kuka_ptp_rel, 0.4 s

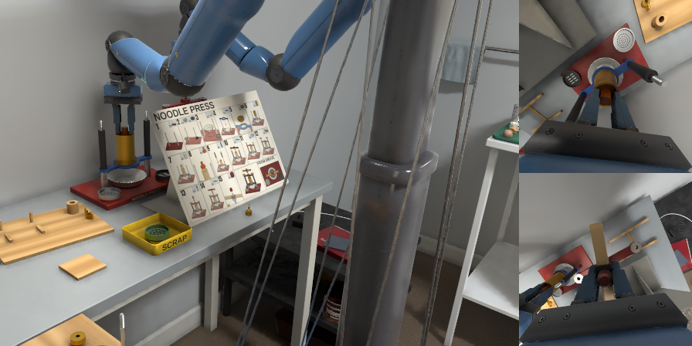R joints -11 30 92 -7 -112 -153, 619 -137 283, 20 -7 -98, -33 -94 0, 27. L joints -14 37 63 0 -100 -32, 630 81 181, 0 0 -100, 71 70 0, 25. Torso joints 792. Base. Camera -467 909 595, 56 -74 -37, -78 -62 6

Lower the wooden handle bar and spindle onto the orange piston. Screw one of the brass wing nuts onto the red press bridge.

R: PTP_REL {A1 -0.57, A2 0.24, A3 -0.10, A4 -0.13, A5 -0.19, A6 0.49}
R: GRIP(0.0)
L: PTP_REL {A1 0.17, A2 -0.61, A3 1.79, A4 -0.03, A5 -1.21, A6 0.08}
L: GRIP(37.5)
